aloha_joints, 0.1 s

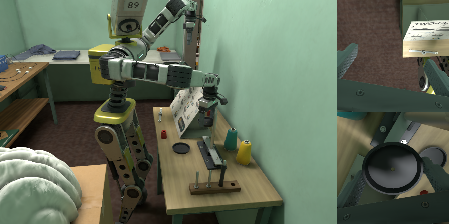R joints 93 22 -108 90 -87 73 97, 455 -67 149, -1 0 -100, -49 -87 1, 91. L joints 137 -12 100 98 -136 -86 -81, 313 463 436, 0 0 -100, 0 -100 0, 110. Torso joints 461. Base. Camera 412 -1095 689, -13 89 -44, 99 16 2
[2.397, -0.208, 1.737, 1.715, -2.373, -1.503, -1.408, 1.00, 1.616, 0.375, -1.886, 1.567, -1.517, 1.280, 1.689, 0.83, 0.461, 0.000, 0.000, 0.000]

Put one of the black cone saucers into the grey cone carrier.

[2.400, -0.206, 1.734, 1.708, -2.377, -1.510, -1.406, 1.00, 1.545, 0.320, -1.939, 1.472, -1.555, 1.198, 1.644, 0.78, 0.458, 0.000, 0.000, 0.000]
